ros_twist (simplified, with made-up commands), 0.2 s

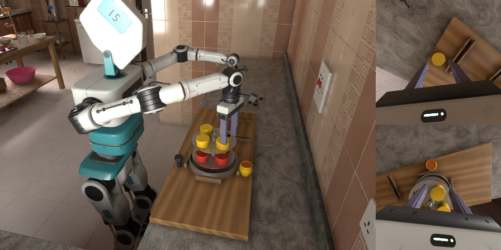R 580 -72 218, 2 1 -100, -38 -92 -1, 71. L 528 482 107, 0 0 -100, 66 -75 0, 69. Base. Camera 652 -1007 832, -22 83 -51, 97 24 -1

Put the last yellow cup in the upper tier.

right_twist: {linear: {x: 0.166, y: -0.036, z: -0.091}, angular: {x: -0.09, y: -0.21, z: 0.55}}
right_gripper: {position: 0.066}
left_twist: {linear: {x: 0.000, y: 0.000, z: 0.000}, angular: {x: 0.00, y: 0.00, z: 0.00}}
left_gripper: {position: 0.069}
cmd_vel: {linear: {x: 0.000, y: 0.000}, angular: {z: 0.00}}
